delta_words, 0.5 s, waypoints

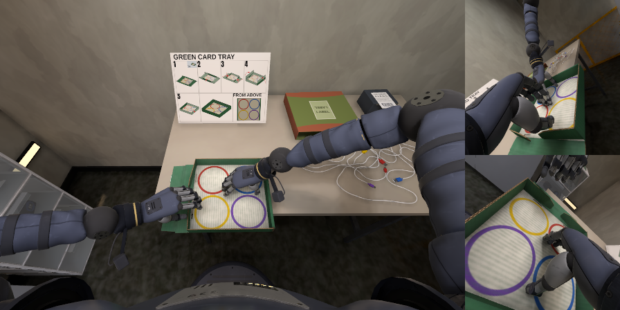R 33 647 297, -2 100 2, -100 -2 -1, 96, tips 16 -8 123, 21 106 124, 4 106 125, -12 107 121, -28 104 103. L -126 563 199, 49 84 23, -77 54 -34, 46, tips 15 -16 124, 21 -77 125, 4 -77 125, -12 -78 122, -27 -80 109. Base. Head 0 54. Camera 1463, 0 81 58, 100 0 0

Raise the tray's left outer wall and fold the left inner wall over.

R right 3 down 12 near 2 tipnear 1 tipright 2 close 1t502500501i500500500m500505501r500500500l500501499 L left 32 up 2 near 9 cw 7 tipright 1 close 1t500500500i500500500m500500500r500500500l500499500 B500500500
